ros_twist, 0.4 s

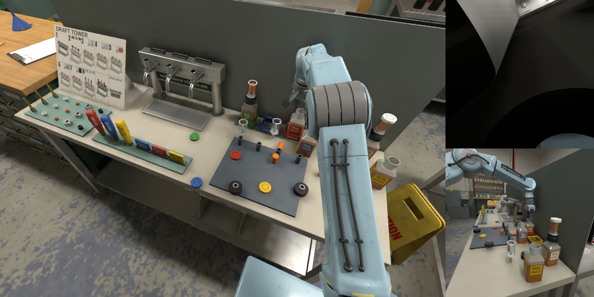R 701 221 959, 10 -1 -100, -14 -99 0, 45. Base. Camera 11 216 1472, 59 26 -77, 41 -91 0

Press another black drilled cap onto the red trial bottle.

twist: {linear: {x: -0.137, y: -0.037, z: 0.063}, angular: {x: 0.00, y: 0.00, z: 0.00}}
gripper: {position: 0.056}
cmd_vel: {linear: {x: 0.000, y: 0.000}, angular: {z: 0.000}}
